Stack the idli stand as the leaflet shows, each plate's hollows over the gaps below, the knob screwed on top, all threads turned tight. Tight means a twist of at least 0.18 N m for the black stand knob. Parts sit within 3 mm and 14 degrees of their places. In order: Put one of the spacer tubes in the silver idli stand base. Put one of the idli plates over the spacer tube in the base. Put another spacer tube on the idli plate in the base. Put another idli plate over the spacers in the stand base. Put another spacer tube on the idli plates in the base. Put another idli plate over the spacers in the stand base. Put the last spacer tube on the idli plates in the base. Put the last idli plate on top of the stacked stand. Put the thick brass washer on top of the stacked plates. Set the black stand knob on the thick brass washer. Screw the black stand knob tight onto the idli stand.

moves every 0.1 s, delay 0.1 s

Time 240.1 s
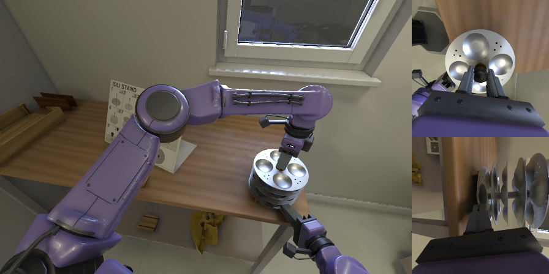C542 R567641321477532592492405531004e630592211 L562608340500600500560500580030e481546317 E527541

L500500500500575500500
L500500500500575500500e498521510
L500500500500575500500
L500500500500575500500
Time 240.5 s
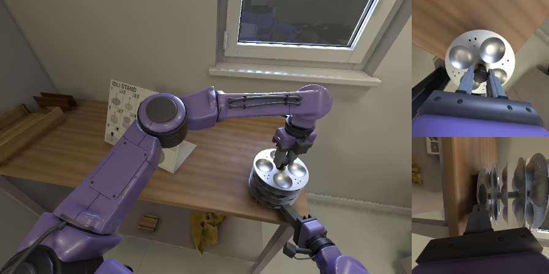C542 R567640321477532592492405531004e630592211 L562607340500600500600500510030e480552321 E527541

L500500500500575500500e500521507
L500500500500575500500
L500500500500574501500e503524505
L500500500500574501500
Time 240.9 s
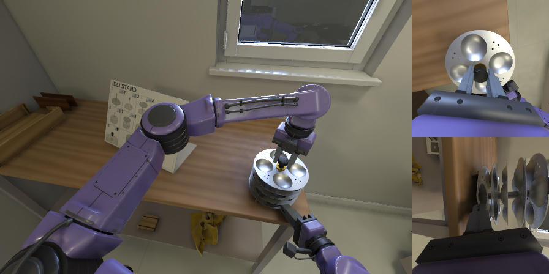C542 R567640321477532592492405531004e630592211 L562607340501600500574500433030e480559323 E527541

L499500500500575500500
L499500500500575500500e502521503
L499500500500563500500
L500500500500540500500
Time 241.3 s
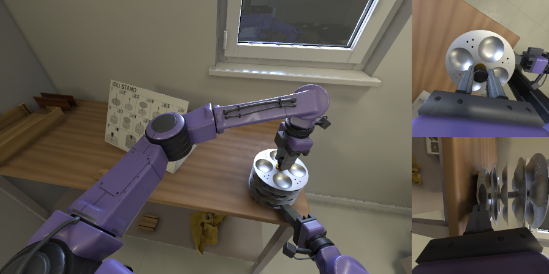C542 R567641321477532592492405531004e630592211 L562608340500600500501500400030e480566324 E527541

L500500500500520500500
hold
hold
hold
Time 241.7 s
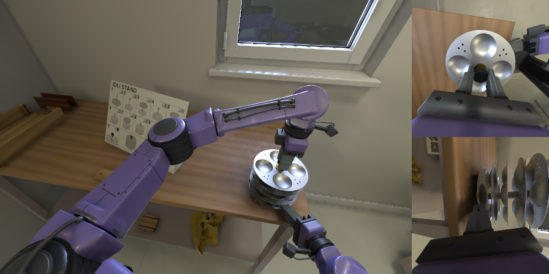C542 R567641322477532592492405531004e630593212 L562608340500600500476500403030e481569325 E527541

hold
L499500500500500500511
hold
hold
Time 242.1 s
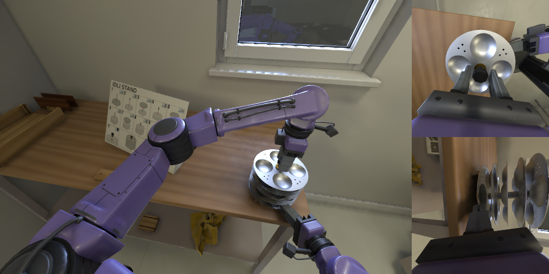C542 R567641321477532592492405531004e630592212 L562608340500600500476500403041e481569325 E527541

hold
L500500500500496500500
L500500500500477500500
L500500500500455500500e498488499
L500500500500438500500
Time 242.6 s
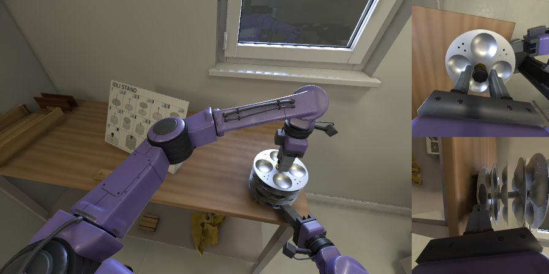C542 R567641321477532592492405531004e630592211 L562608340500600500482500402041e481569325 E527541

L500500500500431500500e498481497
L500499500500428500500
L500499500500427500500e498482496
L500499500500426500500
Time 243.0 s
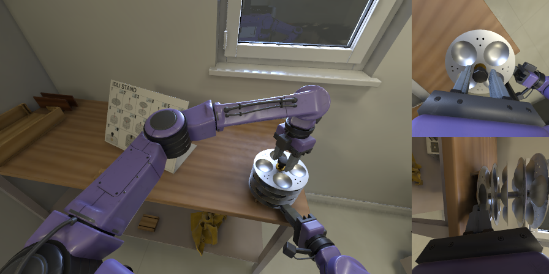C542 R567641321477532592492405531004e630592211 L562608340500600500551500414041e480562324 E527541

L500500500500426500500
L500500501500426500500e500481494
L499500501500427500500
L499500501500427500500
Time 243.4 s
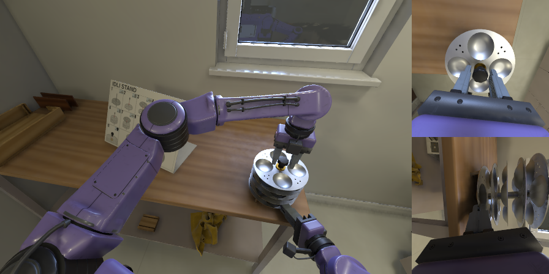C542 R567641322477532592492405531004e630592212 L562608340500600500598500478041e480556322 E527541

L499500500500427500500e502482492
L500499500500427500500
L500499500500426500500
L500499500500426500500e504482489
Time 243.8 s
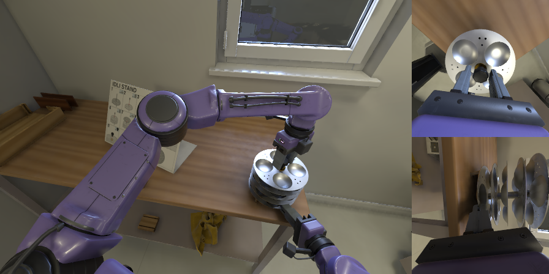C542 R567641322477532592492405531004e630592212 L562608340500600500583500556041e480550320 E527541

L500500500500426500500
L500500500500427500500
L500500500500427500500e506484486
L500499501500427500500
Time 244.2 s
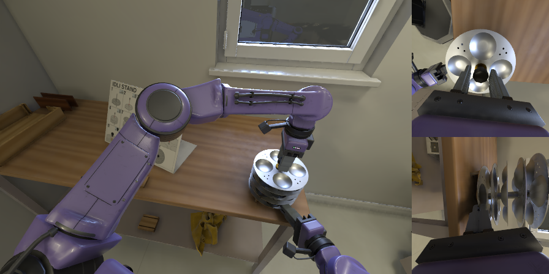C542 R567641322477532592492405531004e630592212 L562608340500600500516500599041e482544316 E527541

L499499501500426500500
L499499501500426500500e507486485
L500500500500430500500
L500500500500449500500
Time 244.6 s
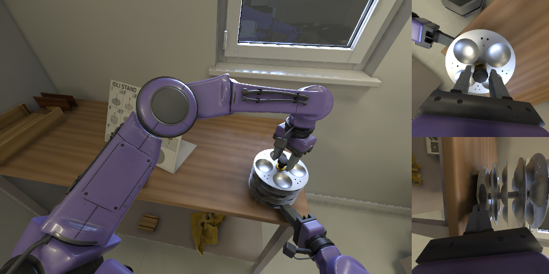C542 R567641322477532592492405531004e630592212 L562608340500600500439500579041e485539311 E527541

hold
L500499500500488499500
L499500501500496500460
L499500500500499500500
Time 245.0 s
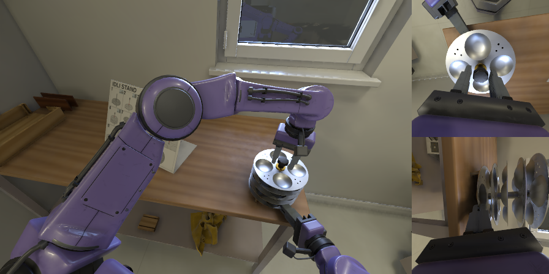C542 R567641322477532592492405531004e630592212 L562608340500600500411500546041e486537308 E527541

hold
hold
L500500500500504500500
L500500500500521500500
L500500500500542500500
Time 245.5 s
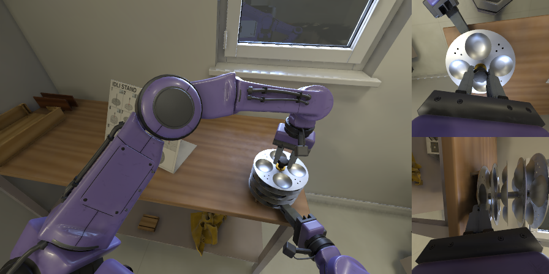C542 R567641321477532592492405531004e630592211 L562608340500600500411500545030e486537308 E527541

L500501500500557500500e492512514
L500501500500564500500
L500501500500567500500
L500500500500568500500e493516515
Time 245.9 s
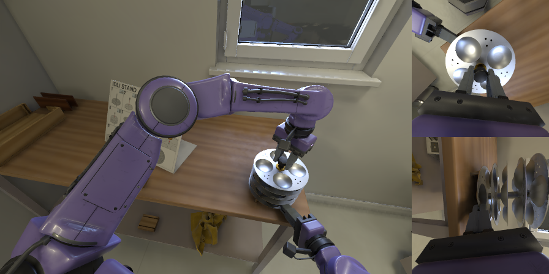C542 R567641321477532592492405531004e630592211 L562608340500600500446500584030e484539311 E527541

L500500500500568500500
L500500500500568500500
L500501500500568500500e495517513
L500501500500568500500
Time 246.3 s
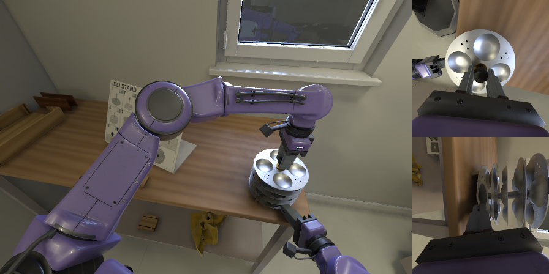C542 R567640321477532592492405531004e630592211 L562607340500600500518500598030e482544316 E527541

L500501500500568500500
L500501500500568500500e496519511
L500500500500568500500
L500500500500568500500
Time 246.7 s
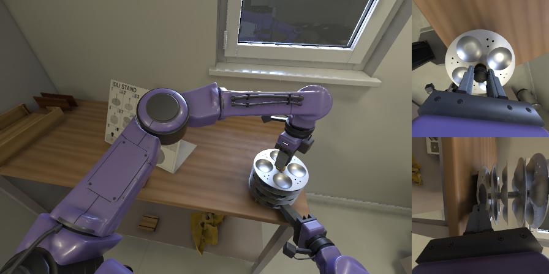C542 R567641321477532592492405531004e630592211 L562608340500600500580500559030e481549319 E527541

L500500500500568500500e498520508
L500500500500568500500
L500500500500569500500
L500500500500569500500e500520506
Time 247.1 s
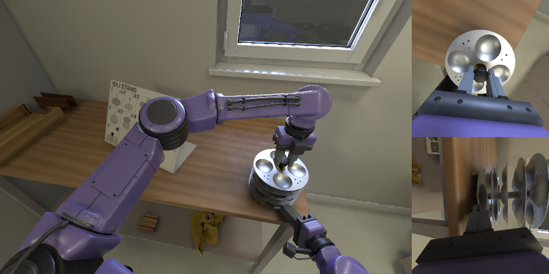C542 R567640321477532592492405531004e630592211 L562608340500600500599500488030e480555322 E527541

L500501500500569500500
L500501500500565500500
L500500500500547500500
L500500500500527500500
